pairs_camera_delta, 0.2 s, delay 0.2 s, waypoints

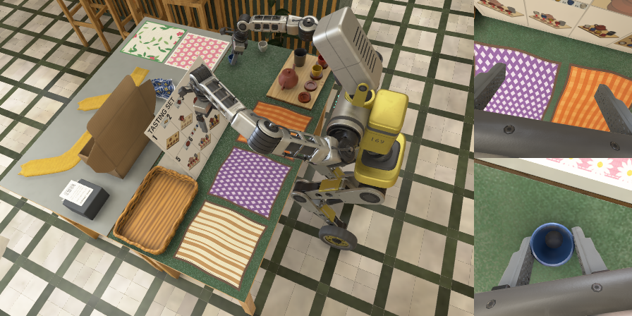R -20 -501 1663, -25 52 81, -7 -85 52, 46. L -94 -152 1239, 10 52 85, 40 -80 44, 110. Base. Camera 1186, -10 -52 -85

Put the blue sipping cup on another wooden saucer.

R: position x=+6 y=-14 z=-28 grip=-3 | L: position x=+0 y=+0 z=+0 | base forward=-1 left=+0 turn_left=+0.0
